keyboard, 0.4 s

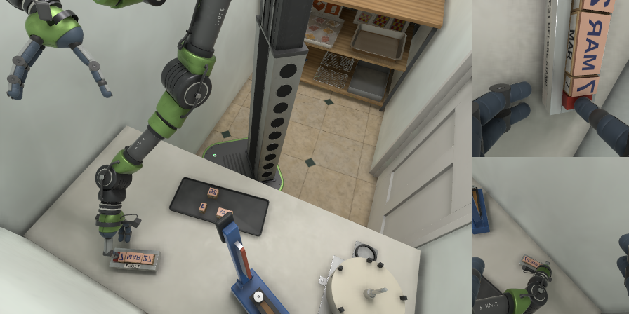R -328 352 385, 11 58 -81, -88 -32 -35, 126, tips 0 -75 146, 12 74 147, -12 74 147. L -362 853 227, -4 94 -34, -10 -34 -93, 42, tips 0 32 145, 12 -27 146, -12 -27 147. Base. Camera 896, 1 83 55, 100 -1 0

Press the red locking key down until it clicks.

L> f1 w1 x15 thumb 0 -3 0
